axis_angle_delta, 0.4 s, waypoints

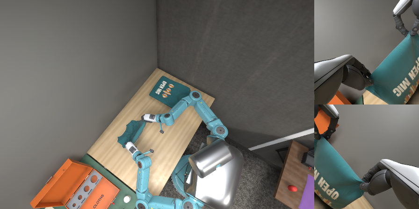R 594 -117 260, 41 7 -91, 90 15 42, 0, tips 18 37 124, 21 53 126, 9 52 125. L 599 96 260, 40 -11 -91, -88 22 -41, 1, tips 16 -37 125, 22 -54 126, 4 -52 126. Base. Camera 315 177 1385, 21 -37 -91, -89 -46 -2

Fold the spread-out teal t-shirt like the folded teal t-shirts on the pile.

right position: 0.4 0.0 4.3; rotation: 0.18 -0.98 0.00 5.9; gripper: 0.0; thumb: 0.3 4.1 -2.3; index: -0.3 -2.9 -1.6; middle: -0.4 -1.3 -0.8
left position: 0.4 0.0 4.3; rotation: -0.22 -0.97 0.00 5.6; gripper: 0.0; thumb: 0.5 -4.2 -2.4; index: -0.3 3.0 -1.7; middle: 0.1 1.5 -0.9
base: -0.1 0.0 0.0
